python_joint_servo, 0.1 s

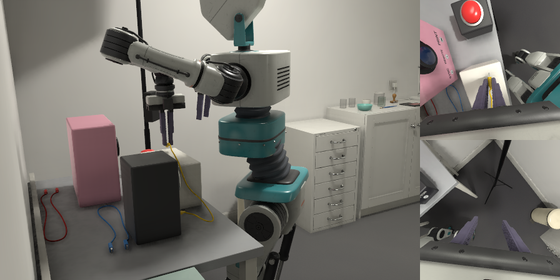R joints 94 80 -87 114 -91 89 -147, 417 -392 190, 14 1 -99, 1 -100 -1, 70. L joints 118 35 -110 129 106 -74 41, 320 116 187, 0 0 -100, -73 -69 0, 11. Torso joints 381. Base. Camera -390 1336 520, 40 -89 -23, -92 -40 -3
right.servo_j([1.649, 1.399, -1.523, 1.987, -1.580, 1.560, -2.558])
right.gripper.move(0.070)
left.servo_j([2.055, 0.614, -1.914, 2.246, 1.850, -1.296, 0.711])
left.gripper.move(0.011)
torso.move(0.381)
base.move(0.000, 0.000, 0.000)

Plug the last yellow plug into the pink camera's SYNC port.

right.servo_j([1.649, 1.399, -1.523, 1.988, -1.580, 1.561, -2.557])
left.servo_j([2.068, 0.650, -1.931, 2.253, 1.825, -1.304, 0.743])
left.gripper.move(0.000)
